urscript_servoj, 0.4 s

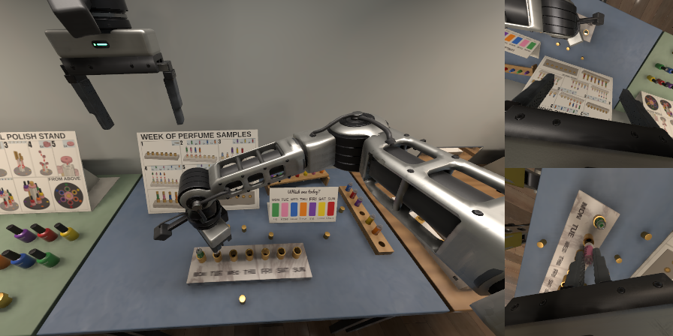R joints 86 5 -104 98 -96 76 -29, 345 52 113, 0 0 -100, 83 55 0, 15. L joints 121 32 -92 89 -64 104 -120, 431 131 423, 0 0 -100, 0 100 0, 110. Torso joints 443. Base. Camera 124 -13 546, 76 -12 -64, -16 -99 0
servoj([1.5041, 0.0856, -1.8169, 1.7152, -1.6778, 1.3324, -0.5060]) # right
rq_move(221) # right
servoj([2.1052, 0.5516, -1.6031, 1.5467, -1.1132, 1.8230, -2.0946]) # left
rq_move(0) # left
set_torso([0.443])
set_base([0.000, 0.000, 0.0000])

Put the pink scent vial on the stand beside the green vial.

servoj([1.4513, 0.0734, -1.8606, 1.6800, -1.7317, 1.2882, -0.5095]) # right
rq_move(255) # right
set_base([0.000, 0.000, 0.0001])
